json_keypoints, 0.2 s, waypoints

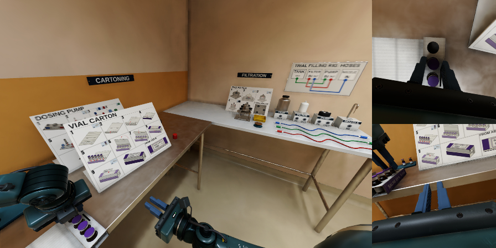R 435 5 13, 74 67 1, 67 -74 0, 14. L 447 236 55, 34 23 -91, 57 -82 0, 31. Base. Camera 117 -28 460, 87 -28 -41, -31 -95 0
{"right": {"points": [345.6, -75.1, 11.7, 423.4, 17.8, 12.9, 446.1, -7.4, 13.0]}, "left": {"points": [406.1, 208.0, 164.6, 461.2, 214.5, 55.2, 432.1, 256.9, 55.1]}, "base": [0.0, 0.0, 0.000]}

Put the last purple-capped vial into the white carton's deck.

{"left": {"points": [407.0, 209.3, 176.3, 462.2, 215.8, 66.9, 433.1, 258.2, 66.8]}, "base": [0.1, -0.1, 0.000]}
